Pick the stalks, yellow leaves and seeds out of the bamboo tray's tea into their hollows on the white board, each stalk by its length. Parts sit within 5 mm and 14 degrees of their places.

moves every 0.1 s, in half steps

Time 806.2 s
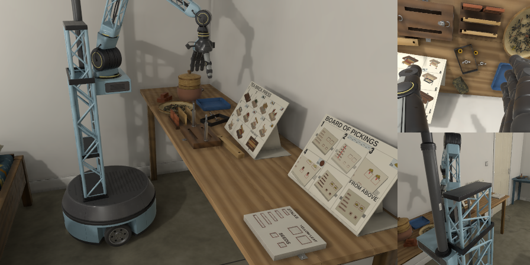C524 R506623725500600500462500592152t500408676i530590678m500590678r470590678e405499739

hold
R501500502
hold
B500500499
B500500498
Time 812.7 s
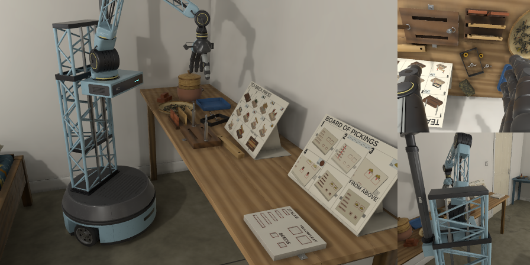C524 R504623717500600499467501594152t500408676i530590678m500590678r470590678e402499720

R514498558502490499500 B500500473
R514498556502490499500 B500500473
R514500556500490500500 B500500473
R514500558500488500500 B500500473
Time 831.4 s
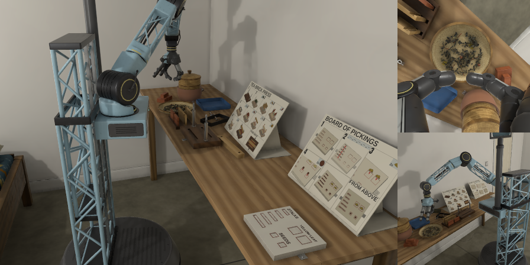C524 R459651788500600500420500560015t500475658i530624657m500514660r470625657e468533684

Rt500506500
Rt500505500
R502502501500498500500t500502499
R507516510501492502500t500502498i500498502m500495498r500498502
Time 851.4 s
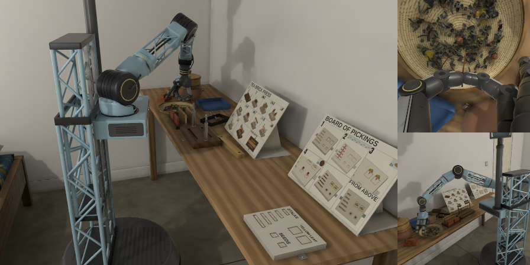C524 R474689803492600505420490559000t500489658i530603673m500506660r470600674e481564699

hold
hold
hold
hold
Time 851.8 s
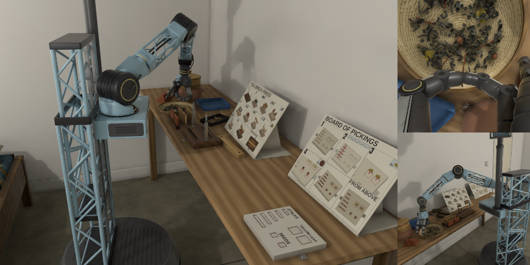C524 R474689803492600505420490559000t500489658i530603673m500506660r470600674e481564699

R499496498
R503480489
R508464477500502500500i500499500r500501499
R516454452500506500500m500496498r500502499
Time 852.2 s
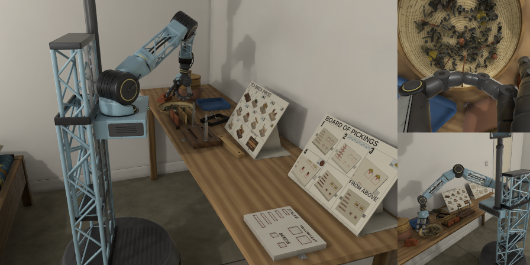C524 R474685801492600505420490560000t500489658i530603673m500506660r470600674e481560696

R521456426500510500500
R530456400500512500500i500501499r500502499
R536456384500514500500i500502499r500502499e525416410
R539458377498518501500
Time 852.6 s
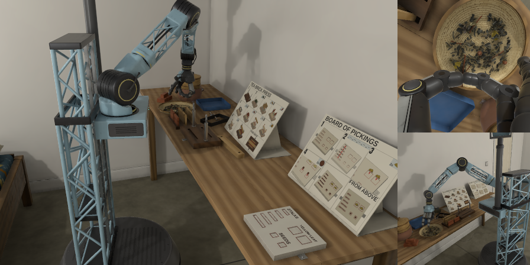C524 R480676783493600507425490566000t500489658i530603672m500505660r470603672e485544682

R539460373499520502500
R539460371499520502500
R540460368498522501500
R541460370496524501500
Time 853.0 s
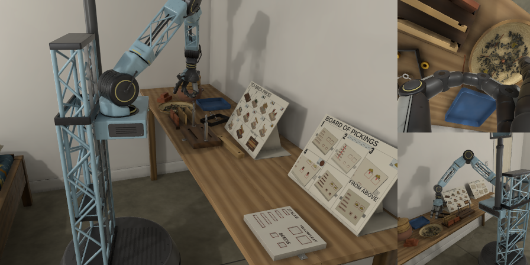C524 R488669756494599508436490576000t500489658i530604672m500505660r470603672e486527661

R539462373496524501500i500501499r500502499
R541464370498524501500
R540466368498526501500
R540468368498528501500
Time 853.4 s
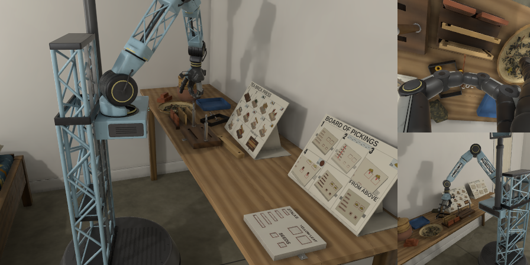C524 R496661729495599509451490586000t500489658i530605671m500505660r470605671e481513641

R540472368496528501500
R540478368496528501500
R540484367498528501500
R540490367498530501500
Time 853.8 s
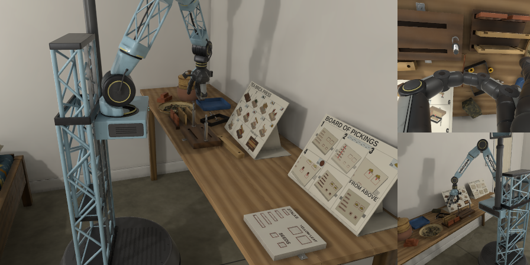C524 R504656702497600510469490595000t500489658i530605671m500505660r470605671e472504624

R539494365498530501500
R537496365498530501500
R537498365498532501500
R537498365498532501500
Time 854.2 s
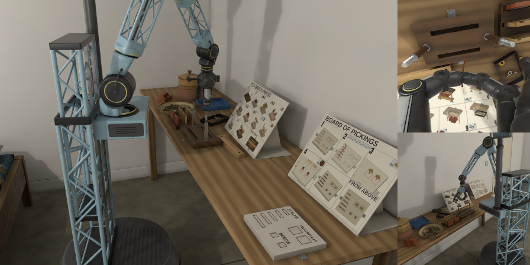C524 R512655674499599510491490599000t500489658i530605671m500505660r470605671e464498611

R538498367498532501500
R535498366496532501500
R535500366496532501500
R535504366498532501500
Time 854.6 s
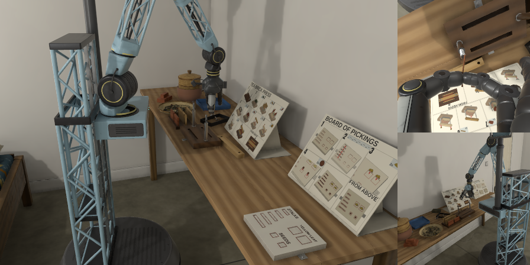C524 R519655646501600509514491599000t500489658i530605671m500505660r470605671e458496602

R535508364498532501500
R535510364498532501500
R534514368498530499500
R536518368498530499500
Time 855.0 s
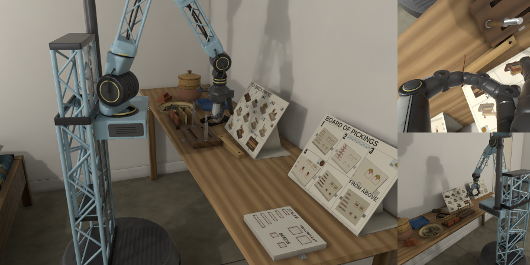C524 R526657619502600509536490593000t500489658i530605671m500505660r470605671e457496594

R533522366496530501500
R533524366496532501500
R533526366498530499500
R533526366498530499500
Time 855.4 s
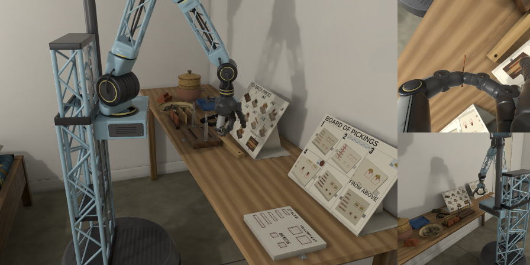C524 R533662591504600508556491583000t500489658i530605671m500505660r470605671e463499584

R533528366498528501500
R534528368498528501500
R532526367498528499500
R532526367498526499500
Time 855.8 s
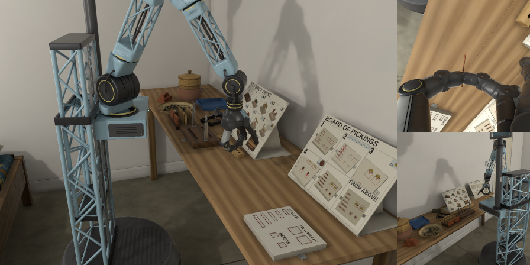C524 R539667563505600507571491570000t500489658i530605671m500505660r470605671e469505572

R533526366498526499500
R533528366498524501500
R532526367498524501500
R530526367498522499500
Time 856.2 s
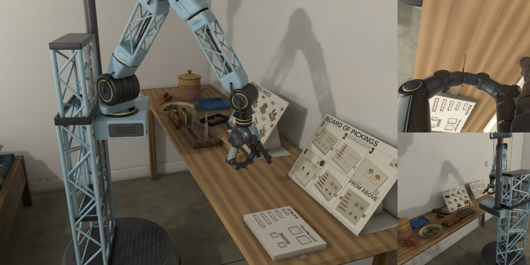C524 R545673535505600506583492556000t500489658i530605671m500505660r470605671e476513558

R532526369498522499500
R528528370498520499500
R528526376498518499500
R525524387498514499500
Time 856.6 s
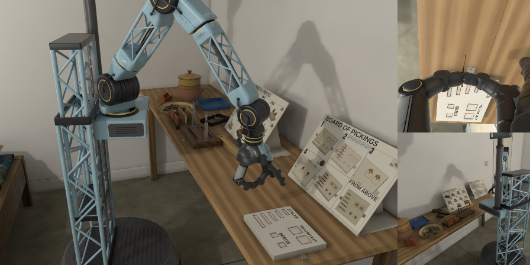C524 R551678508506600505590492543000t500489658i530605671m500505660r470605671e481523545

R523522402498512499500
R519520420498510501500
R515518434498508501500
R509518452
